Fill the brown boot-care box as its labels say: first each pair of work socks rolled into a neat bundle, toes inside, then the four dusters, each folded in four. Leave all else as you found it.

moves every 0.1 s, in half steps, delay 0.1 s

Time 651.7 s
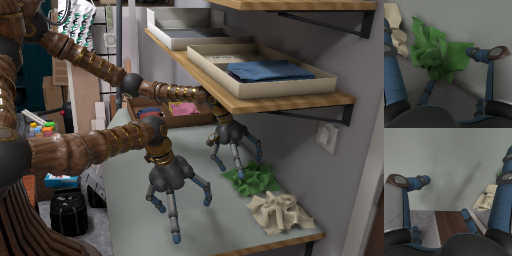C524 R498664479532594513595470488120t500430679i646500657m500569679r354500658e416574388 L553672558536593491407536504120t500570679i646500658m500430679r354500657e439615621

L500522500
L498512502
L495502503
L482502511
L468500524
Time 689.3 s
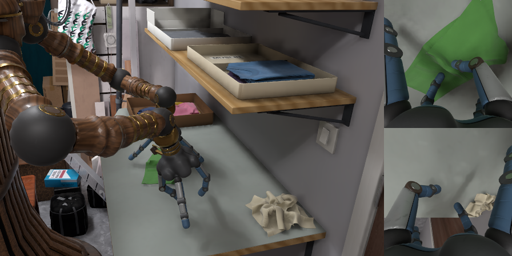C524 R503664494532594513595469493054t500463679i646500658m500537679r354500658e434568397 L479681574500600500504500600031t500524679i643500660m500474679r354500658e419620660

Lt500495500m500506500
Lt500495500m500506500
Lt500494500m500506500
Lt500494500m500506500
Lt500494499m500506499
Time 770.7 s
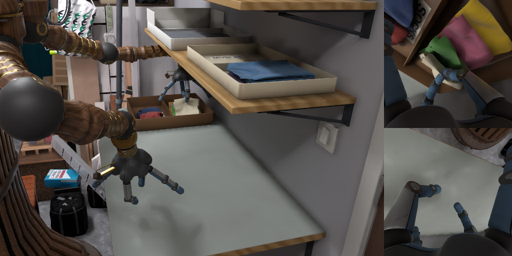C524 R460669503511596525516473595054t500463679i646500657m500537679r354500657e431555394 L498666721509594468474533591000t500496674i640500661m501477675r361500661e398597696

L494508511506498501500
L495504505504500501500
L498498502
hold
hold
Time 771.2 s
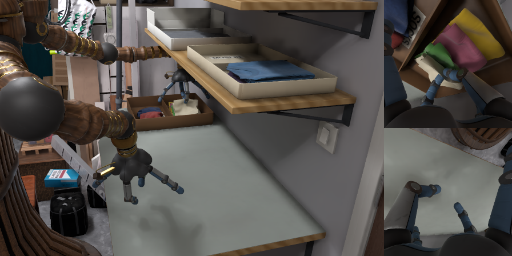C524 R460669503511596525516473595054t500463679i646500657m500537679r354500657e431554394 L497668724508596472474529592000t500496674i640500661m501477675r361500661e398598696

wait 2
Lt500487489m499520490
Lt500509501m499488503
hold
Lt500509501m499488503
Lt500513503m500489503
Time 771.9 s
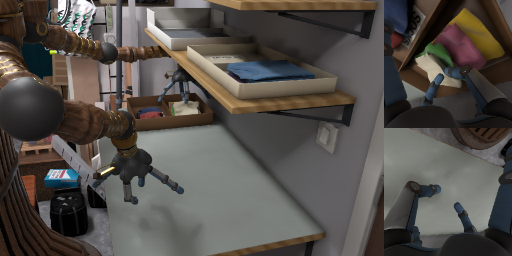C524 R460669503511596525516473595054t500463679i646500657m500537679r354500657e431555394 L497668724508596472474529592015t500503674i640500661m500469677r361500661e398598696

Lt500514504
Lt500513504
hold
Lt500503501
hold
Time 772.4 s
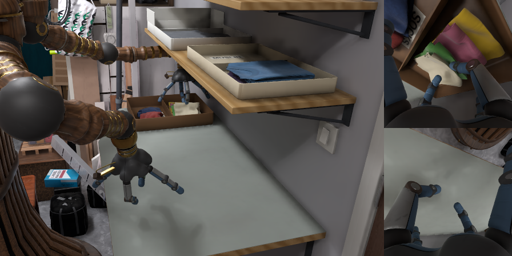C524 R460669503511596525516473595054t500463679i646500657m500537679r354500657e431555394 L497668724508596472474529592039t500520679i640500661m500461679r361500661e398598696

hold
L496482497494500499500
L495468495488500496500
L494470483486500496500
L497482469484500496500e500500500
L500488460488500496500e496508499
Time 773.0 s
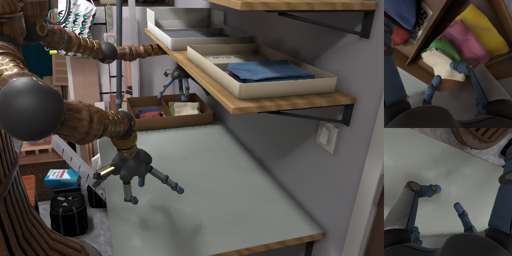C524 R460669503511596525516473595054t500463679i646500657m500537679r354500657e431554394 L496663722511593464474537589039t500520679i640500661m500461679r361500661e397597697

L501490454492500499500e495514495
L504490444492500499500e497520493
L506490446492500497500e497520491
L501494466
hold
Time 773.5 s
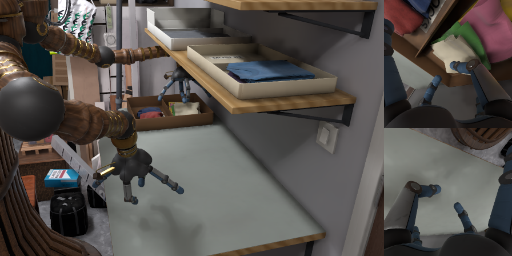C524 R460669503511596525516473595054t500463679i646500657m500537679r354500657e431555394 L498661708513590458475544586039t500520679i640500661m500461679r361500661e393602696

hold
hold
L502494472498500500500
L504490444496500499500
L504490432496500499500
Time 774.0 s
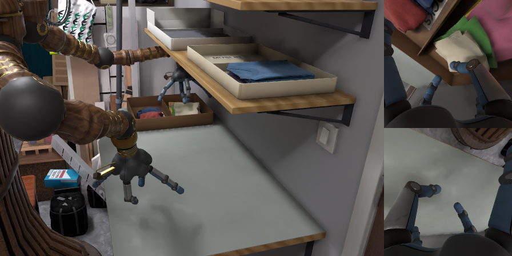C524 R460669503511596525516473595054t500463679i646500657m500537679r354500657e431554394 L498660704513589456475546585039t500520679i640500661m500461679r361500661e392604696

L504490432496500499500
L508494430496500499500e502518488
L512496431496500499500e506514489
L513496429496498499500
L513498427
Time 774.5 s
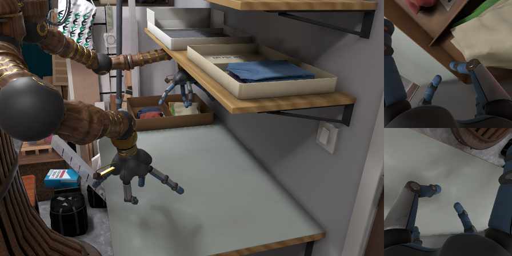C524 R460669503511596525516473595054t500463679i646500657m500537679r354500657e431555394 L501659685514588454475548584039t500520679i640500661m500461679r361500661e391610693

L513498427500498500500
L513498429500496500500
L512496431e511514483
L512498433498498500500e512510486
L511500437500496500500
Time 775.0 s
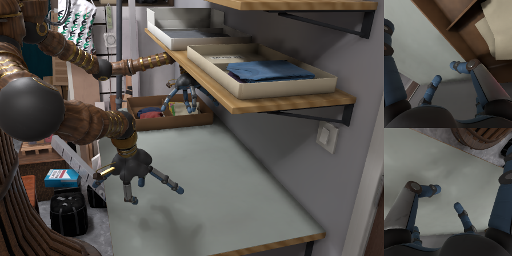C524 R460669502511596525516473595054t500463679i646500657m500537679r354500657e431555394 L505658665515588454472548583039t500520679i640500661m500461679r361500661e392616688

L509500441502494500500
L503502442504492501500
L496506443504490501500
L492508444504490501500
L490510448504492503500
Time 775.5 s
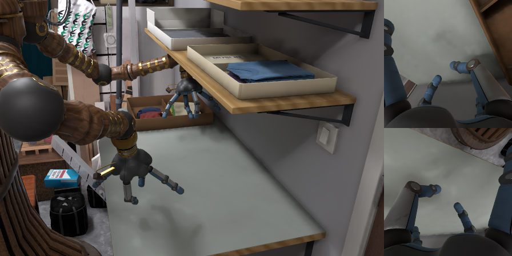C524 R460669502511596525516473595054t500463679i646500657m500537679r354500657e431555394 L507660648518589459465545582039t500520679i640500661m500461679r361500661e393621683

L485512449504492503500e496516487
L485512453504492501500e494516489
L484514455502492500500e494518485
L484514457502494502500e498518484
L490506474502496502500
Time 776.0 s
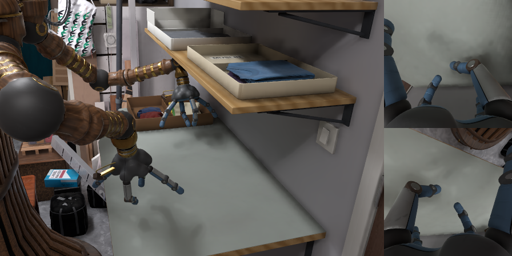C524 R460669502511596525516473595054t500463679i646500657m500537679r354500657e431554394 L503664635519591463458542581039t500520679i640500661m500461679r361500661e391627679

hold
hold
hold
hold
hold
L497500504
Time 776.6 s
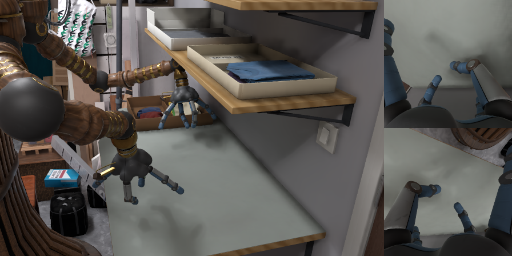C524 R460669502511596525516473595054t500463679i646500657m500537679r354500657e431555394 L503664633519591464457541581039t500520679i640500661m500461679r361500661e391629678

hold
hold
hold
R496494499t500495500m500505500 L487500478504492501500t500515500i506500497m500504500r493500497
R494488497t500489500m500511500 L477504454506484503500t500521500m500499500
